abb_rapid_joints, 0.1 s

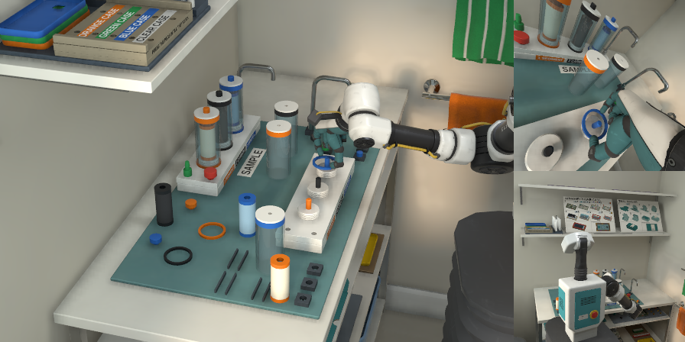R joints 3 46 117 12 -98 71, 416 -475 897, 3 0 -100, 50 -86 1, 32, tips 15 15 113, 15 77 115, 7 45 62, -10 43 56, -22 42 51. Torso joints 320. Base. Camera 373 1238 1889, 10 -85 -51, -99 -11 -1
MoveAbsJ [3.4,45.6,116.9,11.8,-97.6,71.4], vmax, fine, tool0;
g_MoveTo 31.6;
Set_thumb [15.2,14.6,113.3];
Set_index [15.2,77.3,114.8];
Set_middle [6.5,45.0,62.4];
Set_ring [-9.7,42.8,55.7];
Set_little [-21.9,41.5,50.9];
Set_torso [319.8];
Set_base [0.0,0.0,0.0];

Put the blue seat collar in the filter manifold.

MoveAbsJ [2.8,46.2,117.2,12.1,-97.4,72.0], vmax, fine, tool0;
g_MoveTo 16.5;
Set_thumb [17.2,34.5,108.4];
Set_index [18.0,58.7,108.4];
Set_middle [6.5,45.0,62.7];
Set_ring [-10.7,42.5,55.8];
Set_little [-21.2,40.8,51.7];
